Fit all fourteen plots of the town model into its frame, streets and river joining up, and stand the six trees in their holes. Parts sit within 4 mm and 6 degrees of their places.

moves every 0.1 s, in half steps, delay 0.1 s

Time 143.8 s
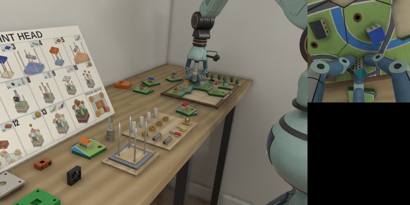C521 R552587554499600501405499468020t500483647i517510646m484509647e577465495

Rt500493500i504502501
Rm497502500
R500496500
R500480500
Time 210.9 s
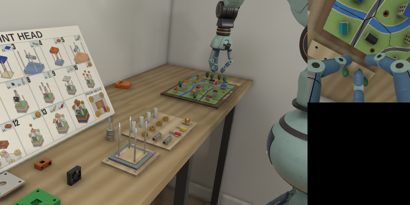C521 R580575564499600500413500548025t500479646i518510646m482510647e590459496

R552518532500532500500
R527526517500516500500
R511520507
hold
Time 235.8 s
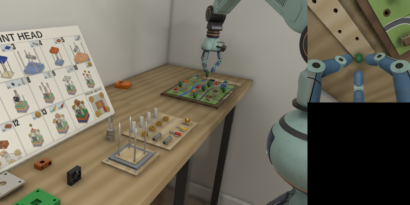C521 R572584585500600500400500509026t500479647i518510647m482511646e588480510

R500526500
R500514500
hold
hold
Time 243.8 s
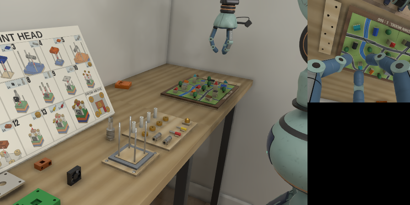C521 R576552551500600500436500423026t500479647i518511647m482510646e592444478

done
